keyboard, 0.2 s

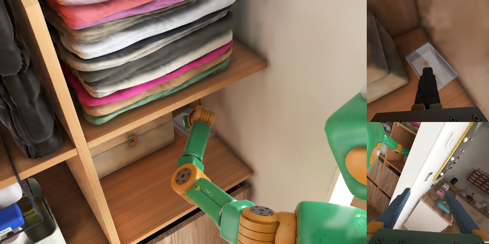R 613 598 452, -80 18 57, 47 -40 78, 80. L -12 831 859, -13 74 66, 99 3 16, 0. Camera 1891, -4 69 72, 100 5 0

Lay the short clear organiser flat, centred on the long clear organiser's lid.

L> d4 s18
